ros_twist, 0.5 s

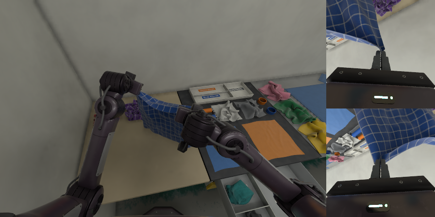R 473 -109 1158, 78 -12 -61, 28 95 16, 2. L 625 131 1171, 77 -7 -63, 30 92 26, 2. Base. Head 0 49. Camera 133 -1 1565, 66 0 -75, 0 -100 0

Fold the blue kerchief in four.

right_twist: {linear: {x: -0.045, y: 0.002, z: -0.021}, angular: {x: 0.04, y: 0.03, z: -0.21}}
right_gripper: {position: 0.003}
left_twist: {linear: {x: 0.052, y: -0.028, z: -0.014}, angular: {x: 0.15, y: 0.04, z: -0.18}}
left_gripper: {position: 0.003}
cmd_vel: {linear: {x: 0.000, y: 0.000}, angular: {z: 0.000}}
head: {pan: 0.00, tilt: 0.00}
